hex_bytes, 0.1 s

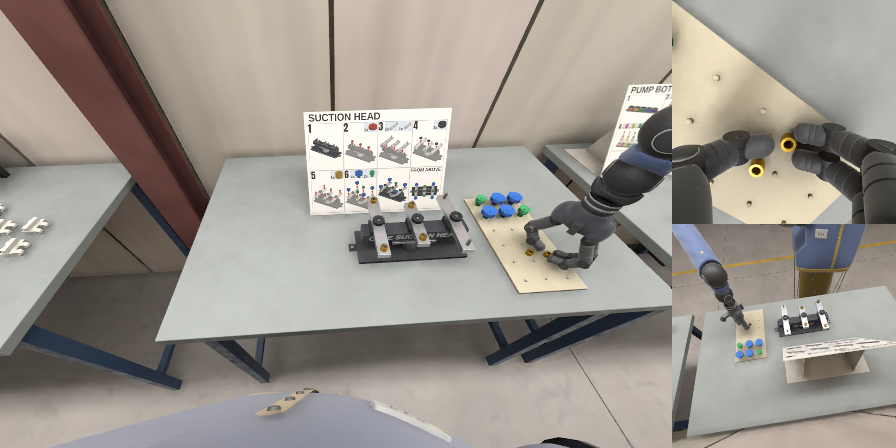R 570 564 381, 1 100 -1, 61 -1 -80, 17, tips 0 -21 158, 15 19 160, -15 19 160. Base. Camera 577, 0 75 66, 100 1 0

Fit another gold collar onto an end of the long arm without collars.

7FF800813800800800E29800800800800800800800800800800800800
